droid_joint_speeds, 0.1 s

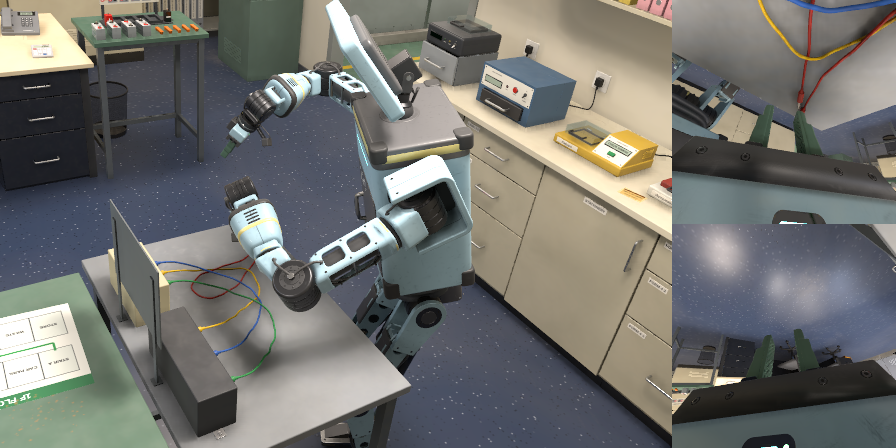R joints 94 74 -85 123 56 -81 75, 464 -398 177, 45 -22 -86, 40 92 -2, 29. L joints 71 19 -65 101 85 -92 -55, 369 -13 116, -29 -36 -89, 78 -63 0, 29. Torso joints 493. Base. Camera 480 1542 1196, -17 -82 -54, -99 13 11

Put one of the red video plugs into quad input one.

[0.00, 0.00, 0.00, 0.00, 0.00, 0.00, 0.00, 0.74, 0.04, -0.59, -0.11, -0.65, -0.14, 0.14, -0.08, 0.73, 0.000, 0.000, 0.000, 0.00]
